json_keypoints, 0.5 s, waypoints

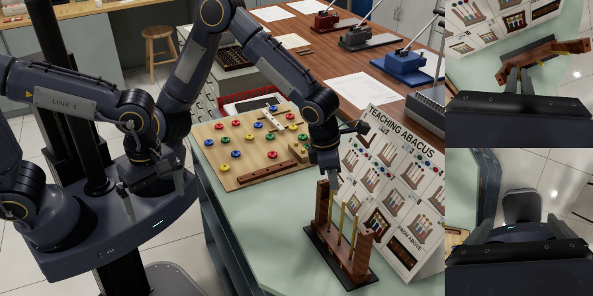R 308 16 1040, 0 0 -100, 0 -100 0, 110. L 463 423 944, 16 14 -98, 67 -74 1, 7. Base. Camera 927 -244 1613, -67 48 -57, 63 77 -9
{"right": {"points": [308.6, 16.1, 1159.5, 308.4, 80.9, 1039.4, 308.4, -49.1, 1039.6]}, "left": {"points": [444.3, 406.6, 1061.0, 472.5, 412.8, 943.7, 454.4, 432.9, 943.5]}, "base": [0.0, 0.0, 0.000]}

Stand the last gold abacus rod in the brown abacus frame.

{"right": {"points": [308.3, 16.1, 1159.6, 308.2, 81.1, 1039.5, 308.2, -48.9, 1039.6]}, "left": {"points": [444.7, 406.7, 1038.0, 470.5, 415.4, 920.7, 457.1, 430.3, 920.6]}}
